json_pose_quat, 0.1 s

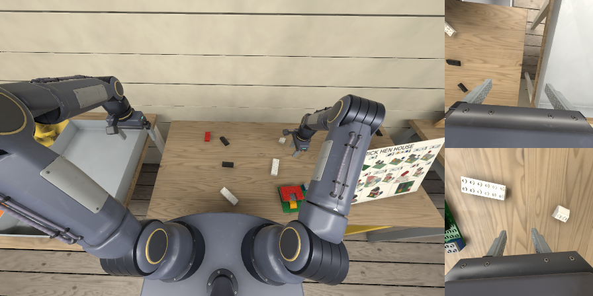R 541 -372 72, 0 1 -100, 100 2 0, 50. L 438 344 307, 0 0 -100, 0 100 0, 110. Base. Camera 44 2 835, 55 1 -84, 2 -100 0
{"right": {"position": [0.541, -0.372, 0.072], "rotation": [0.004, -0.702, -0.713, -0.001], "gripper": 0.050}, "left": {"position": [0.438, 0.344, 0.307], "rotation": [0.001, 0.000, -1.000, -0.001], "gripper": 0.110}, "base": [0.000, 0.000, 0.000]}

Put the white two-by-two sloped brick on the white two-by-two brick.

{"right": {"position": [0.603, -0.361, 0.066], "rotation": [0.000, -0.816, -0.579, -0.002]}, "left": {"position": [0.437, 0.344, 0.307]}}
